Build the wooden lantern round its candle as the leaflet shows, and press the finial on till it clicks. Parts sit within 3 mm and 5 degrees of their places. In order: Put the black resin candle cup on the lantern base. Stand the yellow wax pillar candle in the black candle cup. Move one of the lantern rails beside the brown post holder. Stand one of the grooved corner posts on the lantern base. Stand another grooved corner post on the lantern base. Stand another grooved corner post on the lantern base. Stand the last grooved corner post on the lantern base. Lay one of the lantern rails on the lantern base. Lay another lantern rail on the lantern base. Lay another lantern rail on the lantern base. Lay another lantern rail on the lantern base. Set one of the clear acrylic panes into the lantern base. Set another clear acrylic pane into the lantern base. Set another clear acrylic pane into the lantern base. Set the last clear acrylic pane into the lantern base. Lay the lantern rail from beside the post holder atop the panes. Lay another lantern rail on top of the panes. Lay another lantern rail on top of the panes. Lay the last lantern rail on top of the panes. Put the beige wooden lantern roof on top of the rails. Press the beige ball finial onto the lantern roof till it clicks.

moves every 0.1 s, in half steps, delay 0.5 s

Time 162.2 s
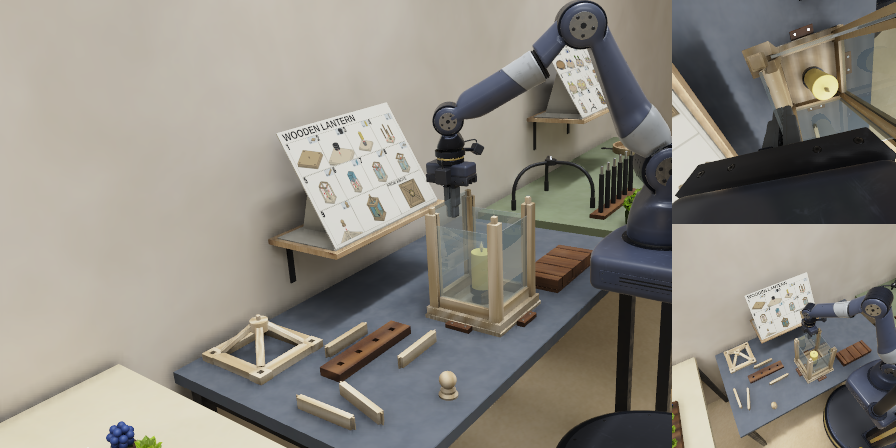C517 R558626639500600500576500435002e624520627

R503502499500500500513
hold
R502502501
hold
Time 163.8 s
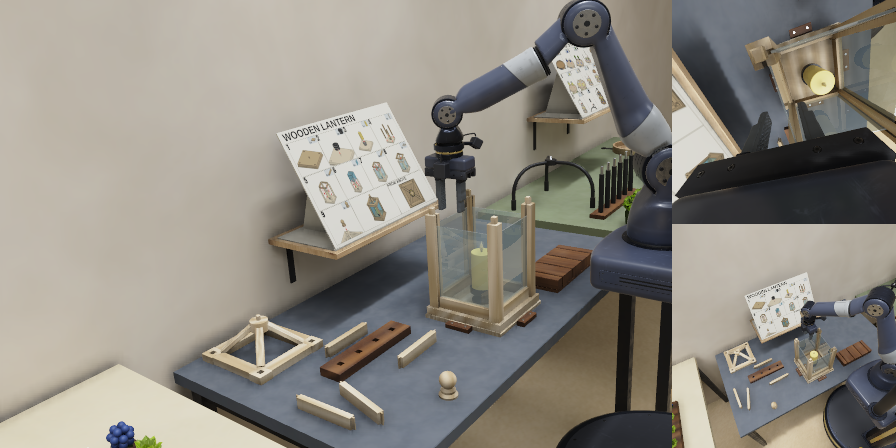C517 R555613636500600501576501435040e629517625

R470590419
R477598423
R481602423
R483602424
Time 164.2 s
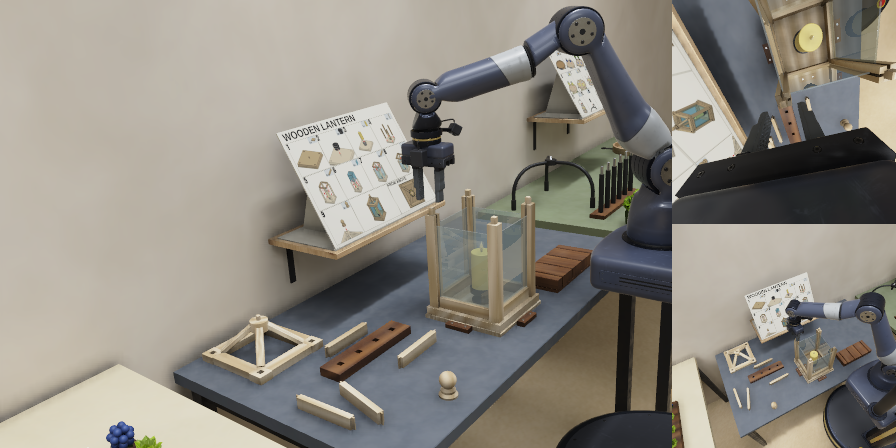C517 R539608617500600501577501437040e619523618

R482602426
R482602430
R488604444
R492600462
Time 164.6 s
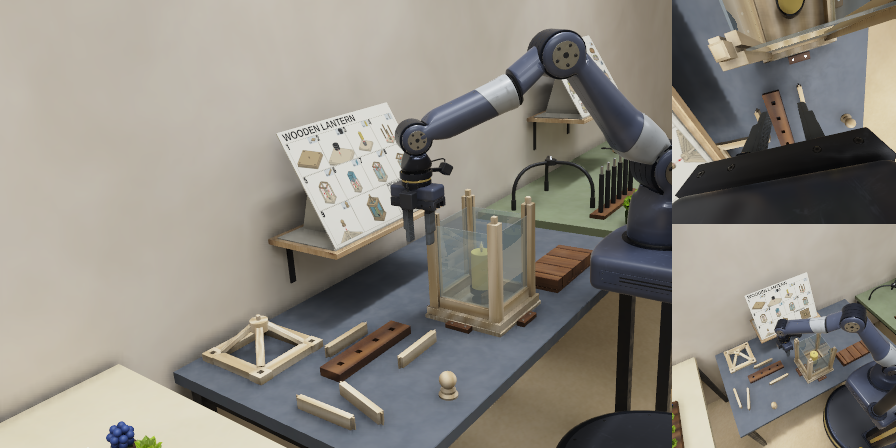C517 R533629599501600501578500437040e607534609

R498576483
R500550496
R502524501
hold
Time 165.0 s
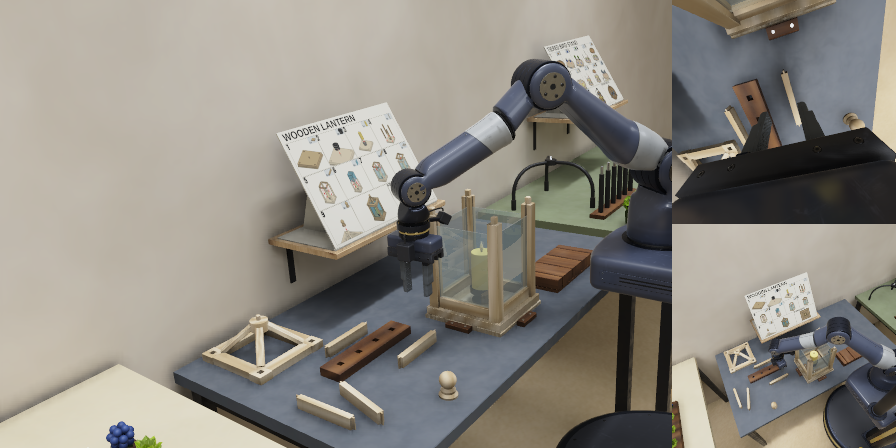C517 R529652584500600501578501437040e597548600

hold
hold
hold
R503526499
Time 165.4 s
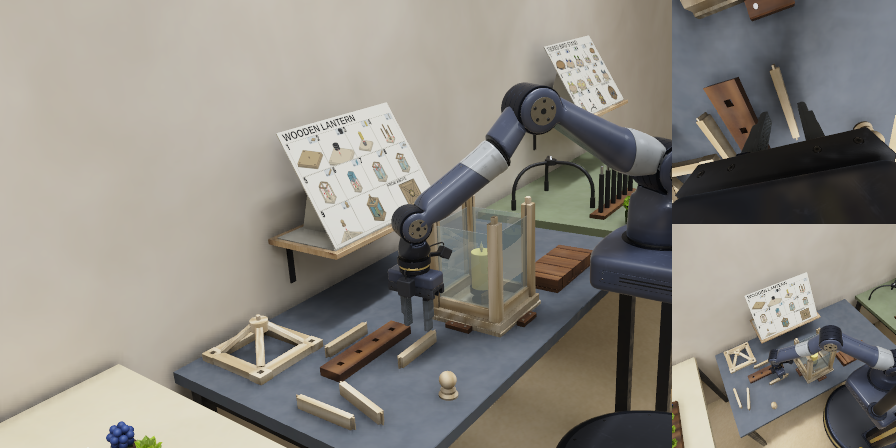C517 R528664581500600501578501437040e593556598

R502550496
R501552498
R502540501
R502520501
R502504501
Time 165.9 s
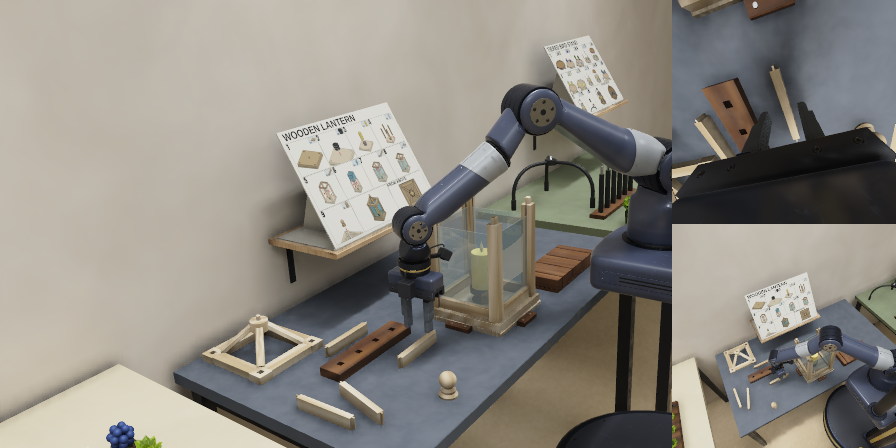C517 R528667581500600501578501437040e593557598

hold
hold
hold
R503498499500500500460
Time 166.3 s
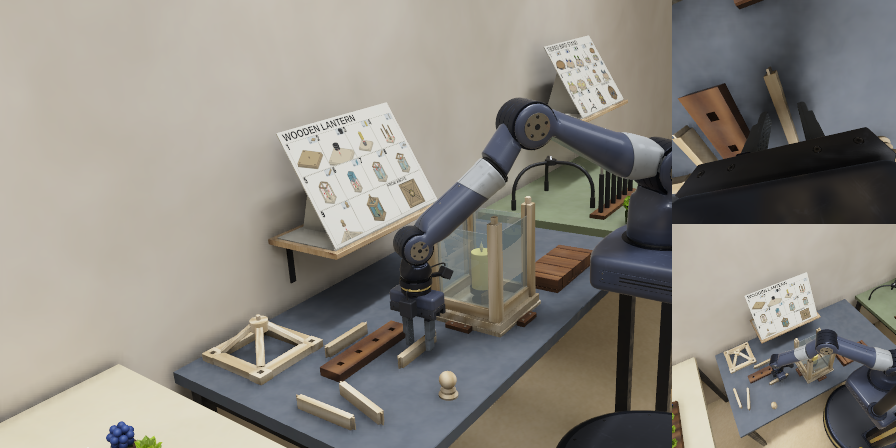C517 R528676581500600501578500437040e590563597

hold
hold
hold
hold
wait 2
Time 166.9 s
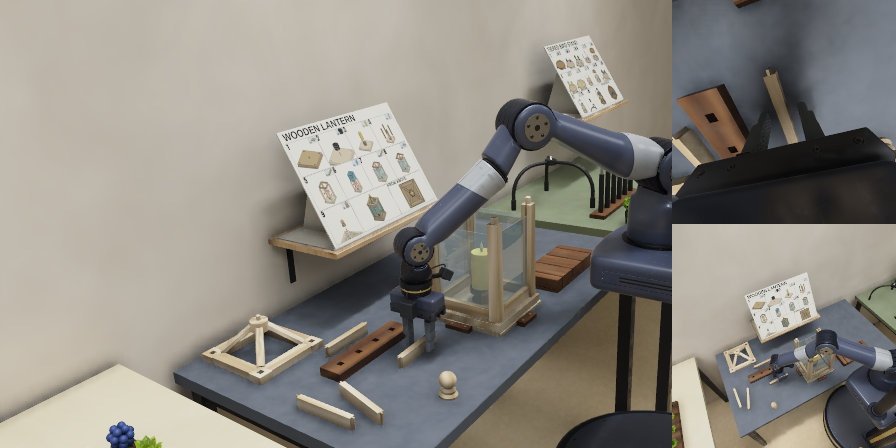C517 R528676581500600501578501437035e590563597

hold
hold
hold
R502474501
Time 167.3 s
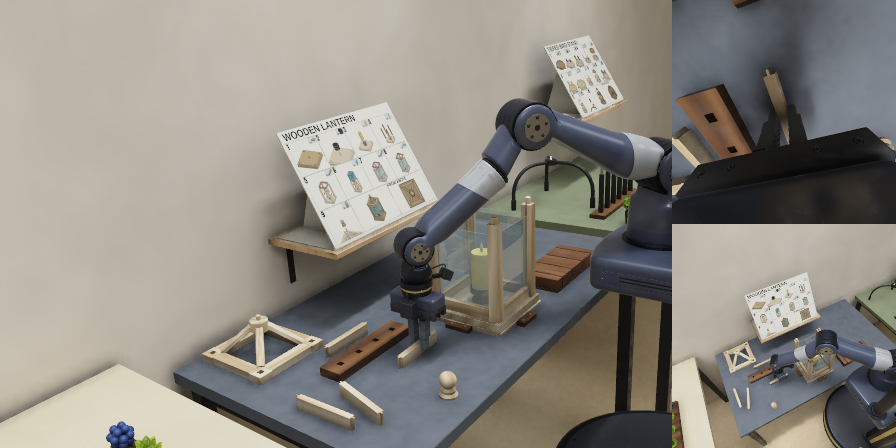C517 R528676581500600501578501437013e590563597

R500448504
R495418522
R491402543
R488394562
R485394573501498498500
R484398579
R485400585
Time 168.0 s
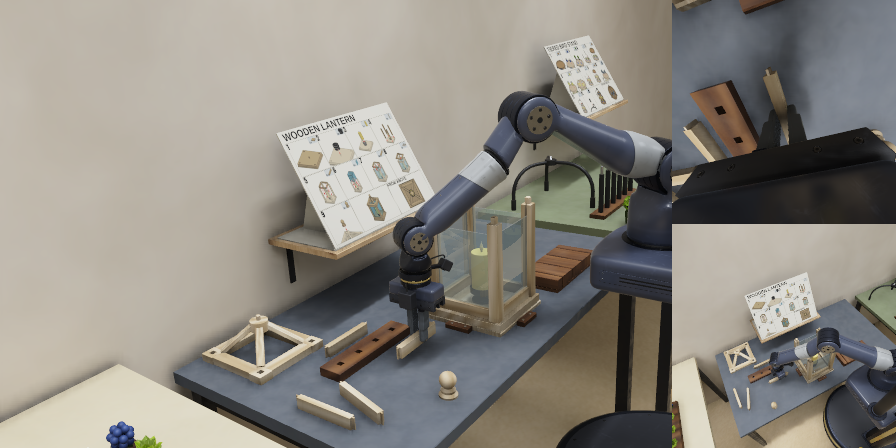C517 R528666583500600501578501437013e593556599

R492404590
R500406595499502502500
R518408591
R541410586499502502500
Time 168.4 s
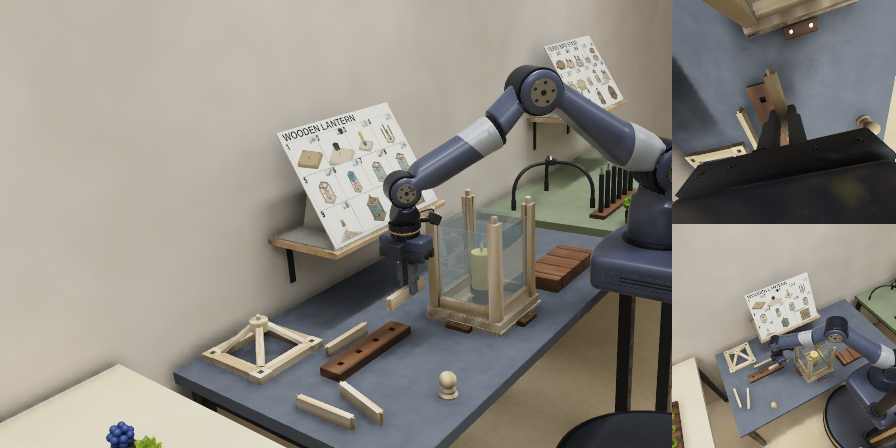C517 R524640601500600501578500438013e598545608

R562416577499502502500
R579422565497502501500
R596428554497502501500
R605438545499502502500
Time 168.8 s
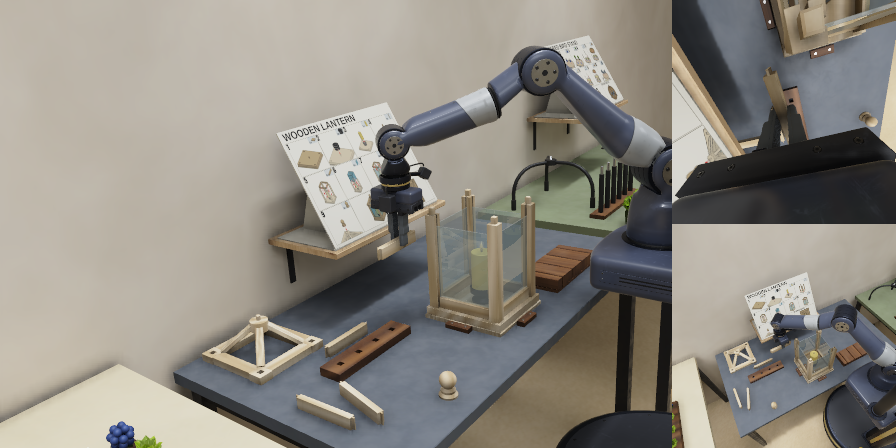C517 R525622619500600500578501437013e605536619

R599464535
R583492527498502499500
R548518516
R520530506
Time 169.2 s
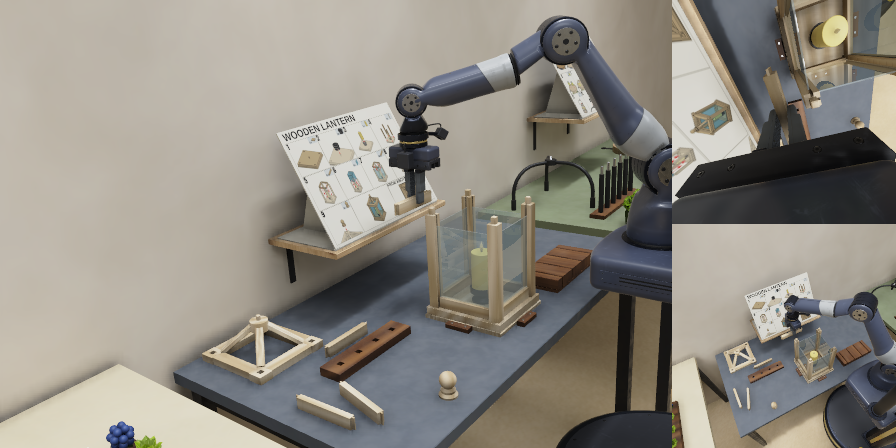C517 R541605633498600498577501436013e622521625

R505522503
R502506501
hold
hold
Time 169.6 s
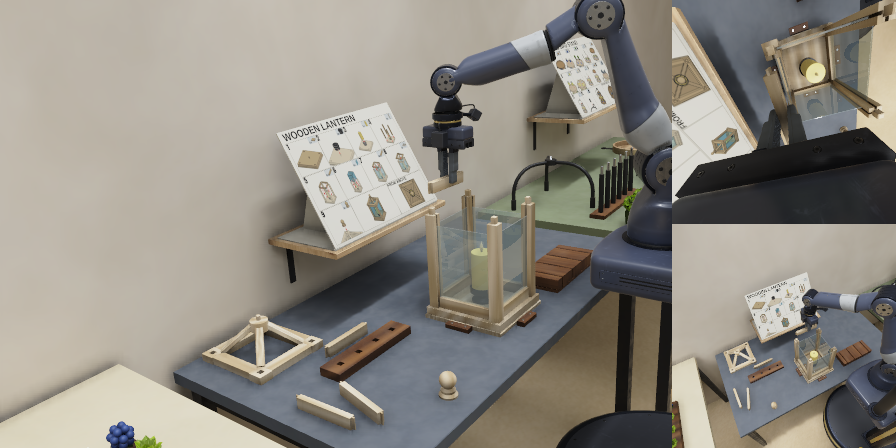C517 R558603639497600497576500435013e636514626

hold
R502510501
R502520501
R502522501
R503520499
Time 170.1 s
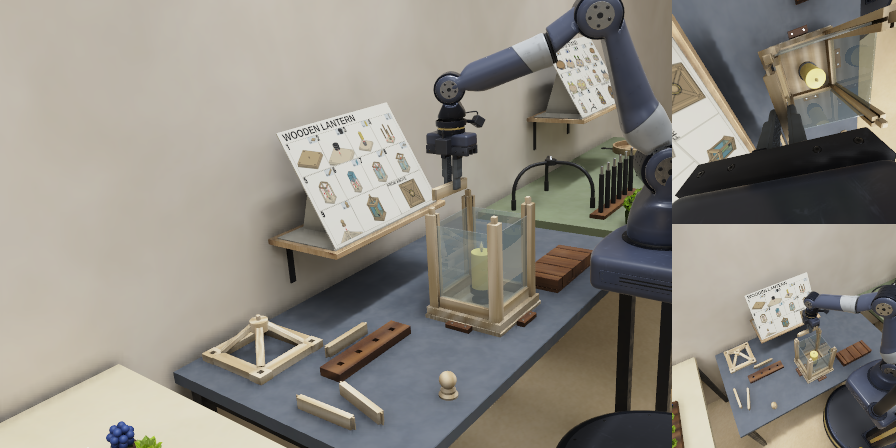C517 R558605639498600498576500435013e635514626

R502516501
R504510502
R504504502
R505502503
R504504502
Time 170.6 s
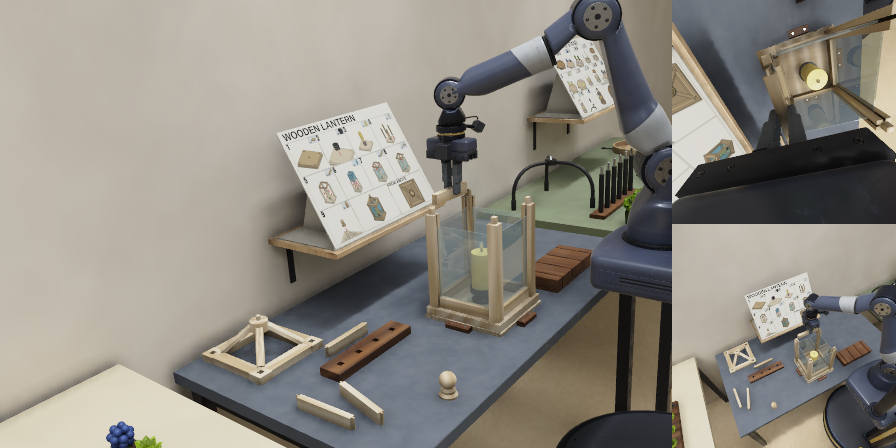C517 R558610639498600498576500435013e634515626

R502506501
R502508501
R502508501
R503506499
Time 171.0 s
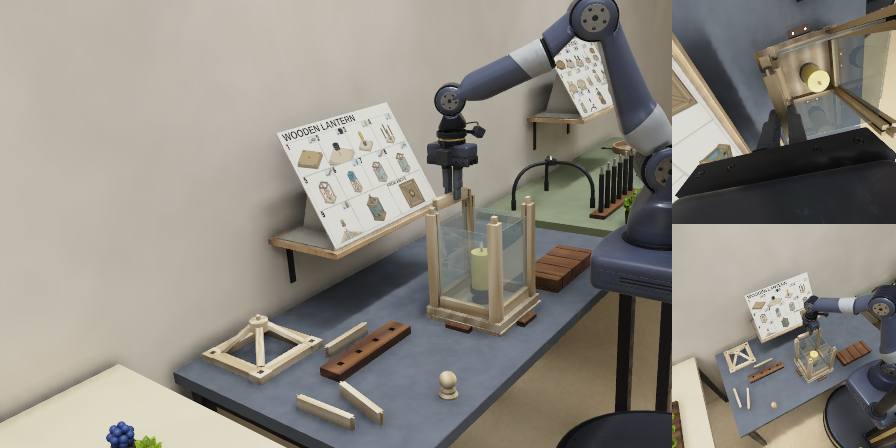C517 R558612640498600498576500435013e633515627

hold
R500498500
hold
R502498501
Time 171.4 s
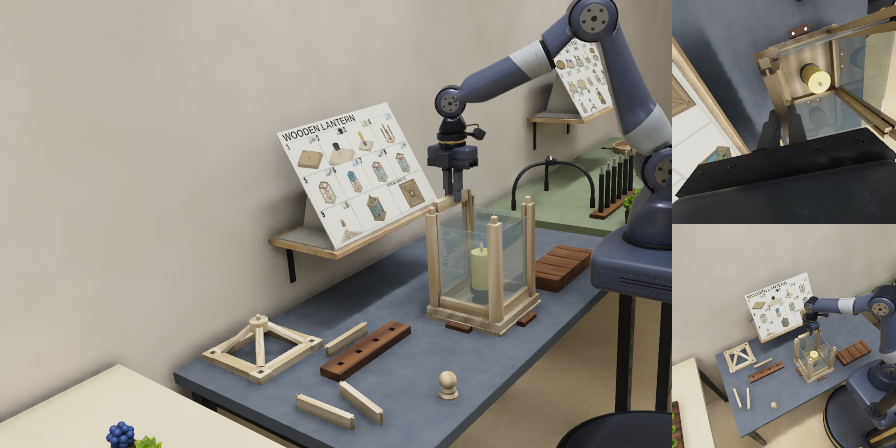C517 R558613640498600498576500435013e632516627

hold
R502500501
R502508501504500497500
R502516501507500495500
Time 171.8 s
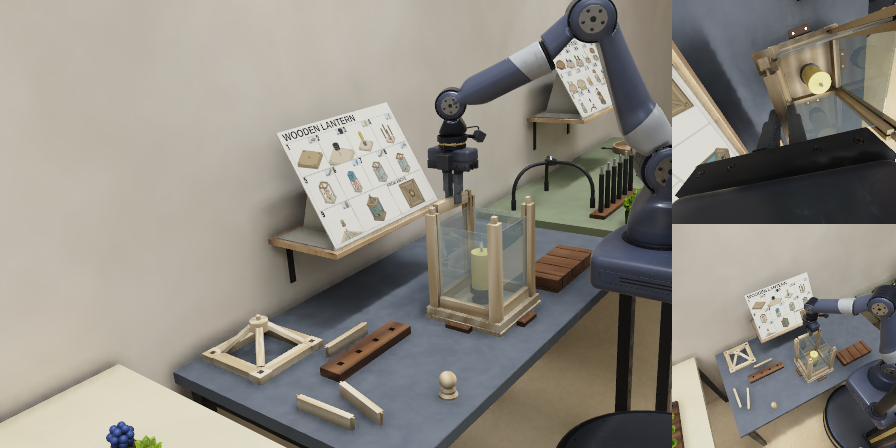C517 R558614640498600498576500435013e632516627

R502520501506500497500
R502518501
R503510499
hold
hold
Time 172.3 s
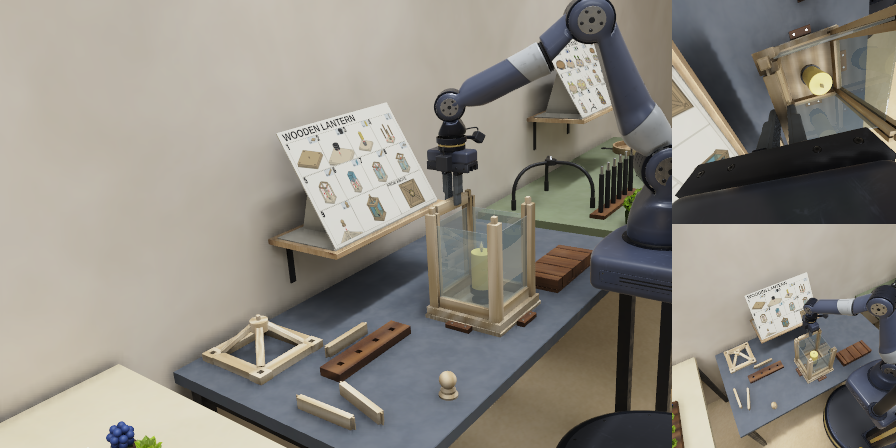C517 R558616640500600500576500435013e630517626

R502502501
hold
hold
R502502501500500500513
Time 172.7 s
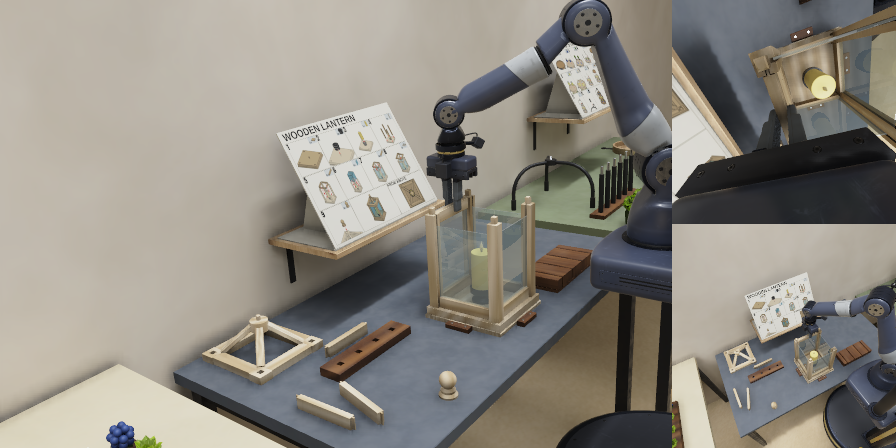C517 R558618640500600501576501435013e629517626

hold
hold
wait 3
R503468499
R503440499
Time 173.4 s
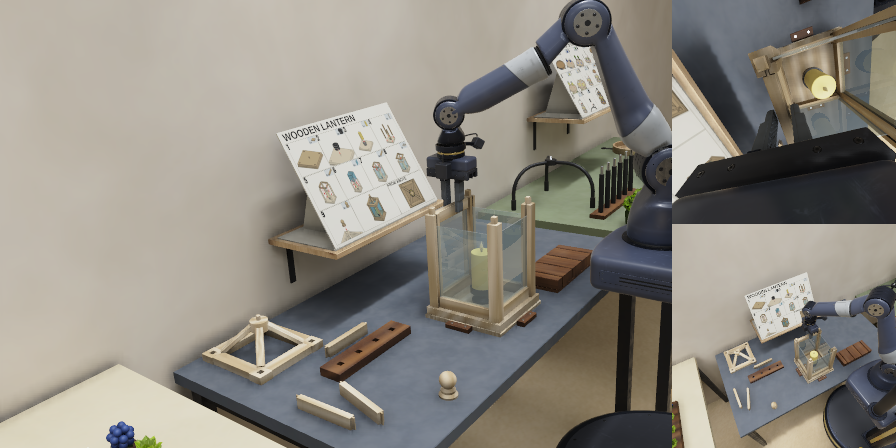C517 R558619640500600502576501435026e629517626

R502428501
R502436501
R502460501
hold
R502498501
